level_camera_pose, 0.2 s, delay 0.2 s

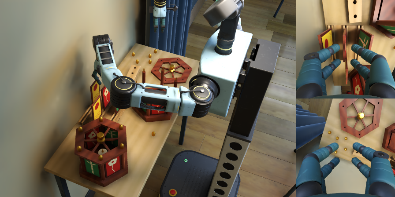R 79 1040 1494, 0 100 0, 5 0 -100, 28, tips 19 -22 131, 19 22 131, -19 21 131, -19 -22 131. L -174 1095 1138, 0 100 0, 92 0 -39, 22, tips 18 19 131, 19 -19 131, -19 -19 131, -19 19 131. Base. Camera 1285, 2 73 68, 100 -2 0
R520760624500600500505500400028t500500500i500500500m500500500r500500500 L457774534500600500592500461022t500500500i500500500m500500500r500500500 B500500500

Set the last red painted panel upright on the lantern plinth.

R520760623500600500505500400028t500500501 L456778535500600500592500461021t500498501i500503500m500502501r500498501
